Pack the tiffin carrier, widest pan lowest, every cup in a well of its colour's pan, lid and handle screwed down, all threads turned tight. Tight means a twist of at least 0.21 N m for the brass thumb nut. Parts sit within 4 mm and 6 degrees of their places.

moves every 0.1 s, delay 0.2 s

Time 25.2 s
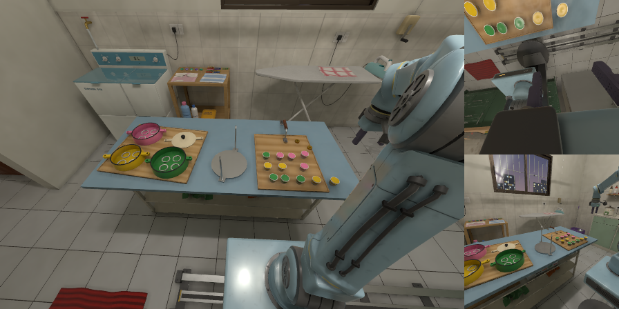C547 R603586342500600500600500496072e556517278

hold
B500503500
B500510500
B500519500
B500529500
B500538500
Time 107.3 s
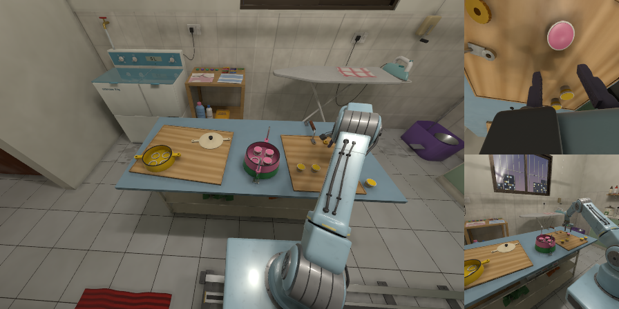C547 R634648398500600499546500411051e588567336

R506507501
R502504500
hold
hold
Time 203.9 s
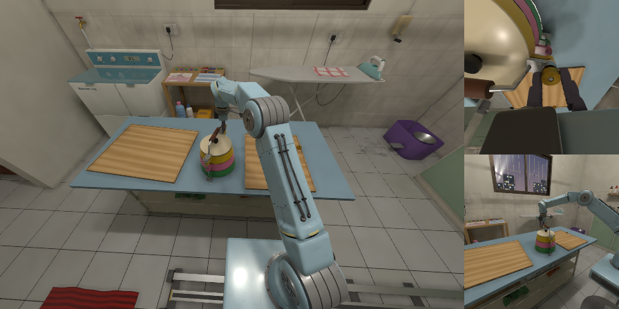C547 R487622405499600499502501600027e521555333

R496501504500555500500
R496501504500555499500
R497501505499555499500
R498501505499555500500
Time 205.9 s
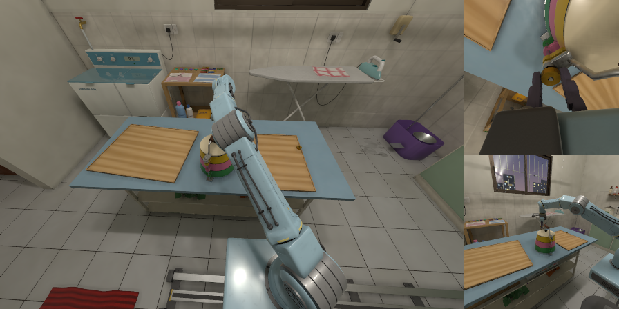C547 R489623411500600499434499425027e501567331

R500500501500500500500
hold
hold
hold
R500500500500500500500
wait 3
R500500500500500500510
R500500500500500500506
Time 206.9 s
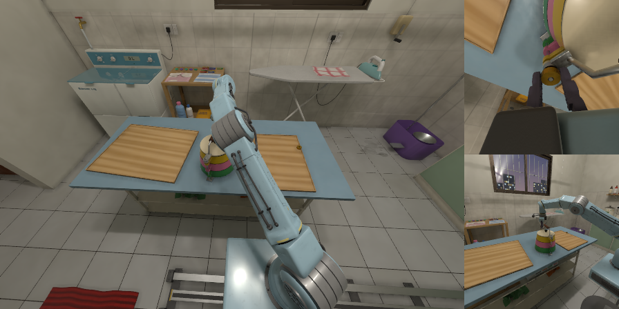C547 R490623411500600499431499427027e501566331

hold
hold
R500500500500499500500
R499500502500488500500
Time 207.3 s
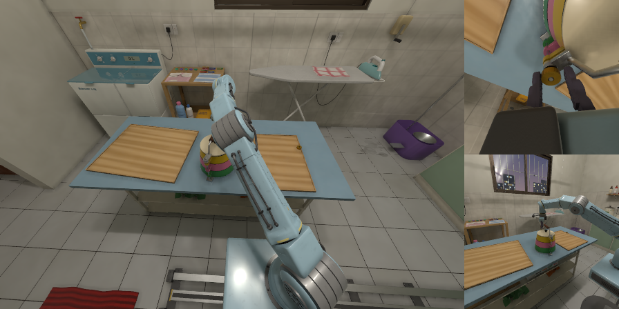C547 R490623411500600499431499427033e501566331

R497501505500474501500
R496501506500461501500
R494500504500451500500
R493499501500447500500
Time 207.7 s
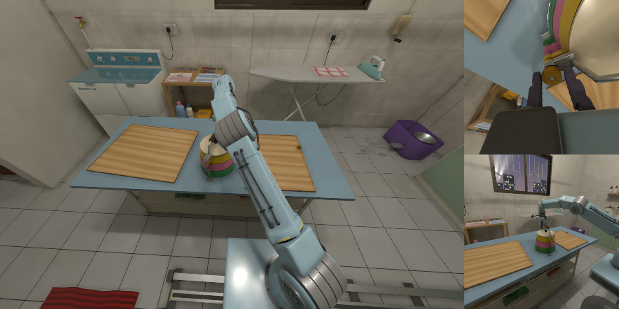C547 R489623412499600499453499412033e502567332

R492500499500446500500
R492500498500445500500
R493500497500446500500
R494500496500446500500
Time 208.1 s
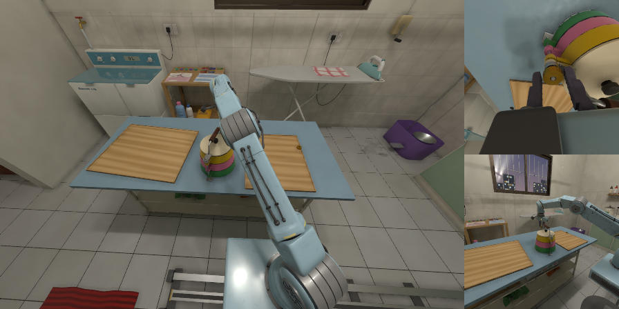C547 R486623413500600500531500405033e506567334

R495500494500446500500
R496500493500446500500
R498500493500446500500
R499500493500446500500
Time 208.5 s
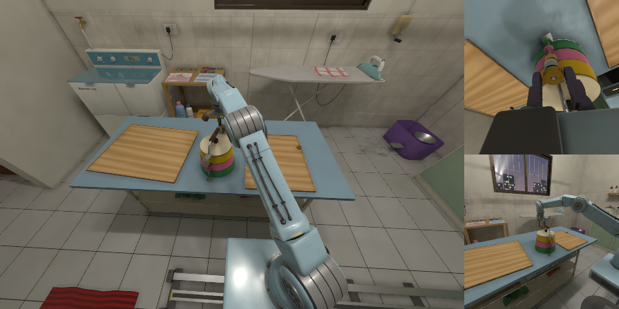C547 R483623410500600500591500457033e508564334

R501500492500446500500
R502500493500446500500
R503500493500446500500
R505500494500445500500
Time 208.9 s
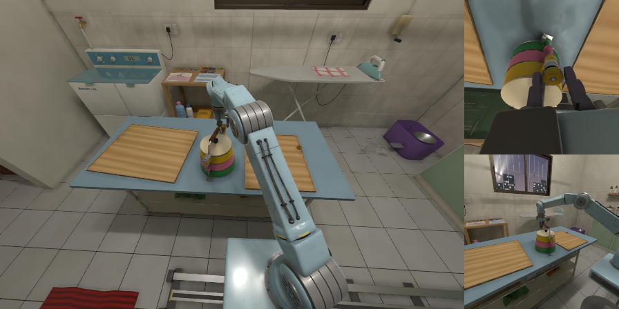C547 R483623407499600500593501537033e513559332

R507499495500446500500
R507500497499446500500
R507500498500447500500
R507500499500448501500
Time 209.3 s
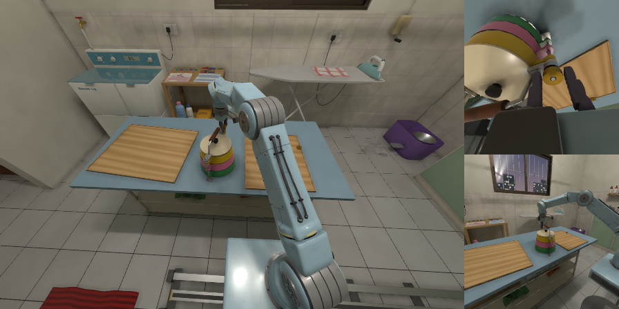C547 R485623405499600500536501593033e519556332

R507499501500448501500
R507501503500449500500
R506500504500449500500
R505499505500452500500
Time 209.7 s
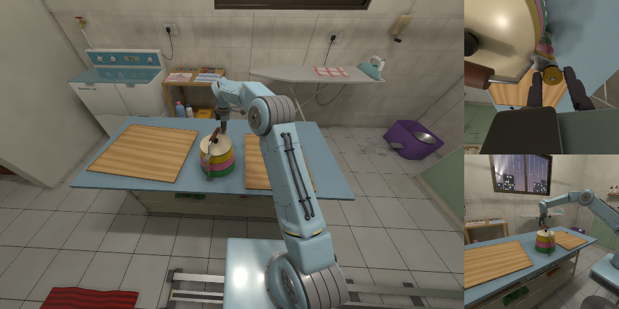C547 R488623405499600499459500591033e525555334

R503500505500460500500
R500501504500473500500
R500501502500488500500
R500500501500498500487
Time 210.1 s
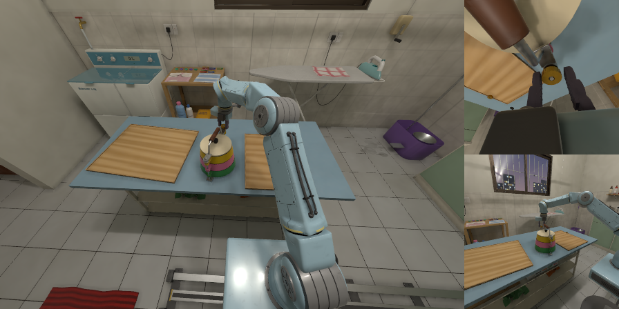C547 R490622407500600499412500548033e529557336

hold
hold
hold
hold
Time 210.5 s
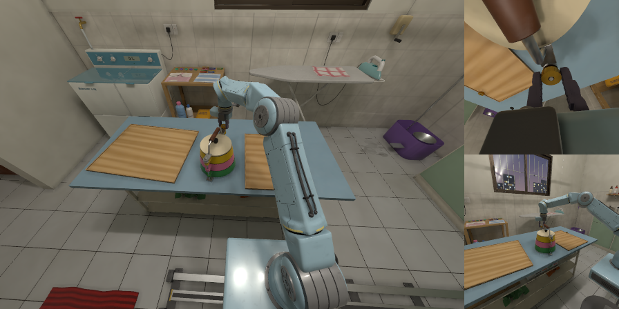C547 R490623407500600499410500543028e529558337

hold
R500500500500500500490
hold
hold
hold
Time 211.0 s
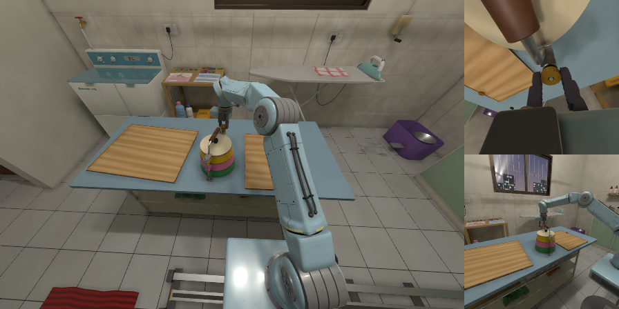C547 R490623407500600499410500543027e529558337

hold
R498500498500513501500
R497499497500528501500
R496499496500540500500
R495499496500547500500
R494499497500552500500
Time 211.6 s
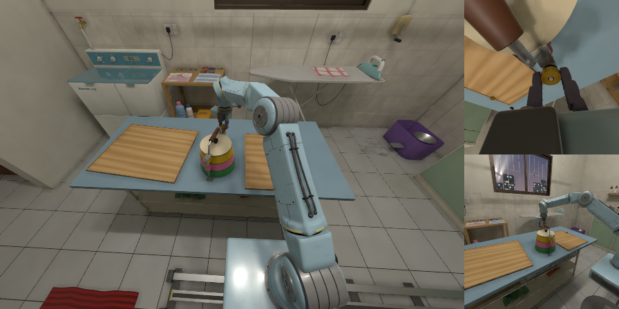C547 R490623407499600499420500561027e528557336

R493499498500552500500
R493499499500551500500
R493500500500552500500
R493500502500553500500
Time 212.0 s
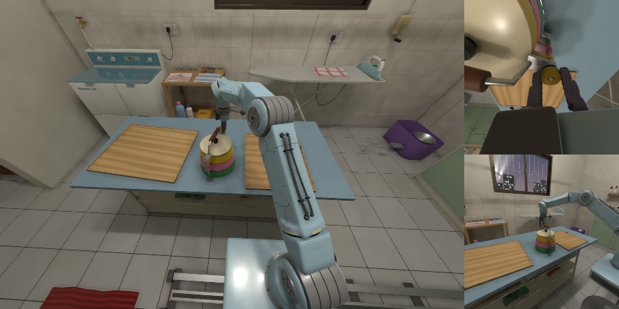C547 R488623405499600499482500598027e524556334

R494500503500554500500
R494500504500554499500
R495500505500554499500e482508499
R496500506500554500500e484509499
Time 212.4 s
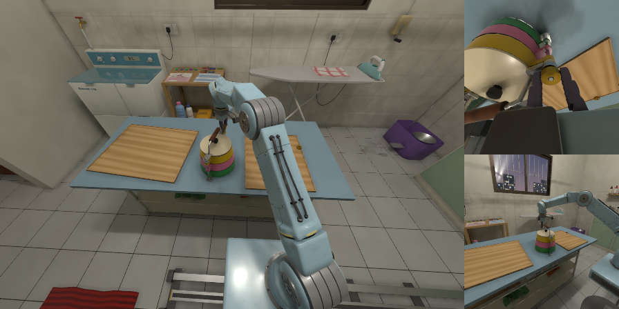C547 R485623406499600500558501581027e518556333

R498500506500555500500
R499500507500554500500
R500500507500555500500
R502500506500554500500
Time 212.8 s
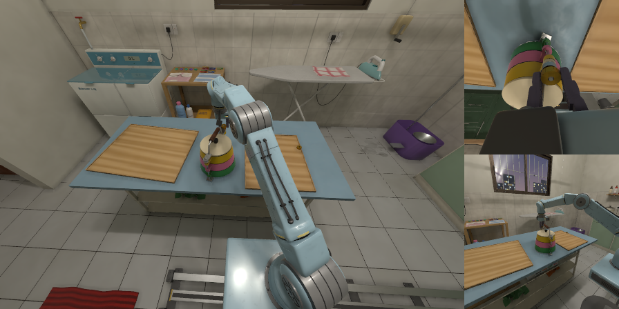C547 R484623408499600500599501513027e512560332

R503500506500554499500
R504500505500554499500
R505500504500554500500
R506500503500554500500
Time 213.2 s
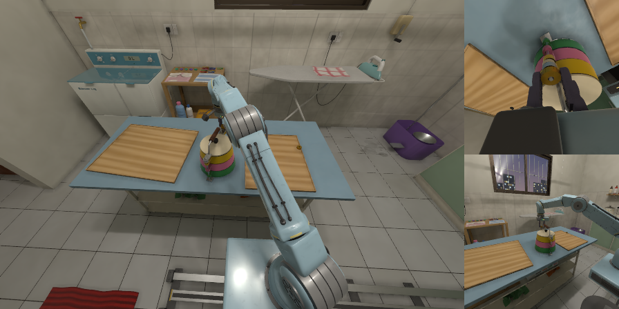C547 R484623411499600500576500436027e508564333

R506500501500555500500
R506500500500554499500
R506500499500554499500
R505500498500548500500
